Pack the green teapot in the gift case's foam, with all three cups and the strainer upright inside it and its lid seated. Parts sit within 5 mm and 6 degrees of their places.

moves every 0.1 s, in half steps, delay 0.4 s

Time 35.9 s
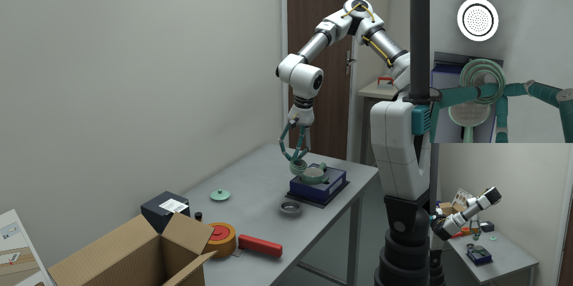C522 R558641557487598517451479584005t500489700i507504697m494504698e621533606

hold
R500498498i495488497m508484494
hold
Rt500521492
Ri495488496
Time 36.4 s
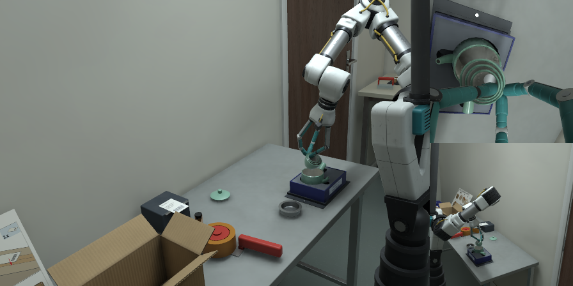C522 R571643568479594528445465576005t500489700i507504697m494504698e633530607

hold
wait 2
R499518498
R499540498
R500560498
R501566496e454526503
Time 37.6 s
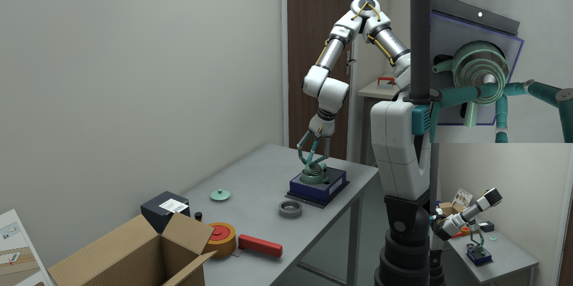C522 R571653568479594529445465576005t500489700i507504698m494504698e626533608

Ri496488496
hold
hold
Rt500521492i494491497m509488495
Rt500510497i498495499m504493498
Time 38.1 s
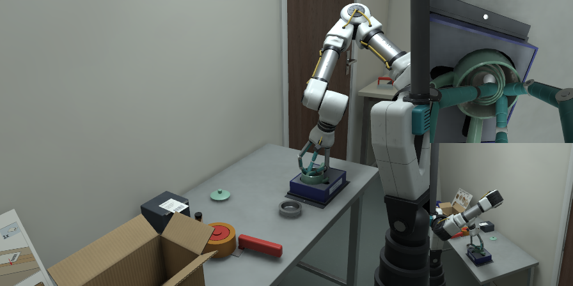C522 R571662568479593529445464576005t500489699i507503698m494504698e618538608

Rt500499500i500499500m500499500
R500496498i501500500m499500500
R500492498t500501500i500499500m500499500
R500486498t500502500i501500500m499500500
R500482498t500502499
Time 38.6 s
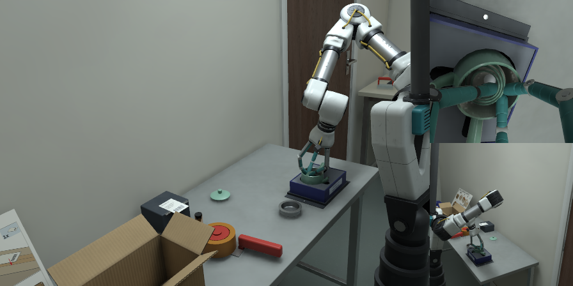C522 R571662568479593529445464576006t500488700i508504698m494504698e618538608

R500480498t500496499i506503500m493504500
R500482498i506504501
R495486503t500496499i506504500m493504500
R492492508t500498500i503502501m497501501
R488500514t500495500i506504501m494503501e511502505
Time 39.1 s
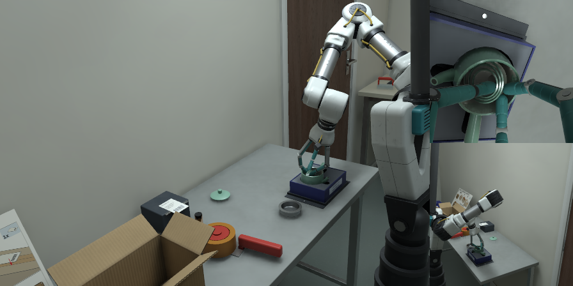C522 R571660568479593529445464576009t500486700i509504698m493505699e620537608

R488506516t500495501
R486508517t500494500i508505500m492504500
R485508521t500496500i507504501m495502500
R485506521t500495500i505503500m495503500
R486502517i502501500m498501500
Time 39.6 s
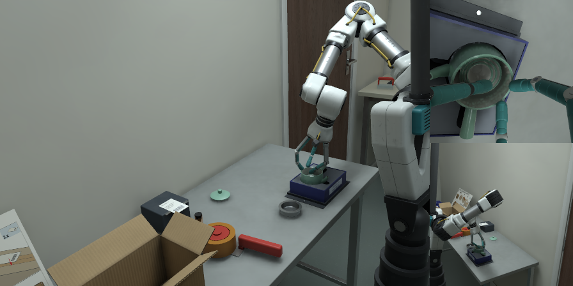C522 R570658570479593529445464576027t500479699i517510699m484510699e622536609

R486498513500500500500t500494500i504502500m495503500
R489496510497500497500i503502500m497502500
R492494506491500494500t500495500i505503500m495503500
R497492503488500491500i502501500m498501500
R498492501488500491500t500495500i505503500m495503500
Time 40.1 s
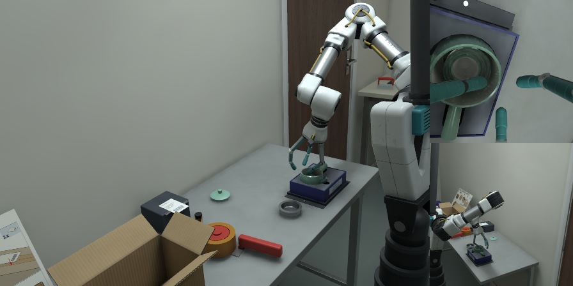C522 R566660575479594529445465576043t500472700i525514699m476514699e624538610

R499490498487500493500t500497500i502501500m497502500
R497490497489500493500t500495500i505503500m495503500
R499492498491500494500t500491500i509505500m491505500
R498494500t500486500i513508500m487507500
R499496498497500497500t500486500i513507500m487508500
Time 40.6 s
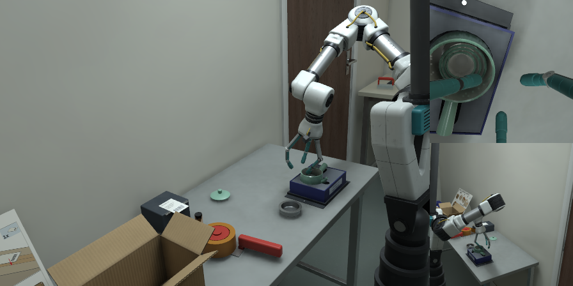C522 R566659576484596522444473578058t500464700i530518699m470517699e628541614

hold
R500498498
Ri501501500
hold
R501508496e496500499
